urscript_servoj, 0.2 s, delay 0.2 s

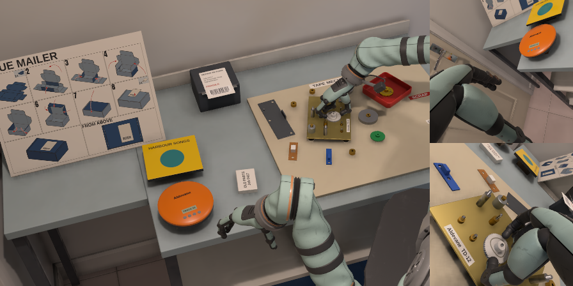R joints -3 65 -11 88 109 -54 -32, 373 -456 24, -3 6 -100, 83 55 1, 22, tips 14 15 91, 14 61 92, 5 38 53. L joints 19 -6 -19 131 43 -146 73, 391 102 194, 0 0 -100, -100 0 0, 81, tips 13 10 103, 18 -89 104, 3 -89 105. Torso joints 329. Base. Camera 83 775 1222, 33 -62 -71, -92 -39 -8
servoj([-0.0583, 1.1347, -0.1899, 1.5350, 1.9100, -0.9361, -0.5658]) # right
rq_move(186) # right
set_thumb([0.014, 0.015, 0.091]) # right
set_index([0.014, 0.061, 0.092]) # right
set_middle([0.005, 0.038, 0.053]) # right
servoj([0.3235, -0.1040, -0.3285, 2.2871, 0.7438, -2.5502, 1.2740]) # left
rq_move(0) # left
set_thumb([0.013, 0.010, 0.103]) # left
set_index([0.018, -0.089, 0.104]) # left
set_middle([0.003, -0.089, 0.105]) # left
set_torso([0.329])
set_base([0.000, 0.000, 0.0000])

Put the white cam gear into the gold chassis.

servoj([-0.0552, 1.1343, -0.1913, 1.5333, 1.9098, -0.9374, -0.5646]) # right
rq_move(163) # right
set_thumb([0.012, 0.010, 0.091]) # right
set_index([0.013, 0.068, 0.091]) # right
set_middle([0.005, 0.037, 0.055]) # right
set_base([0.000, 0.000, -0.0003])
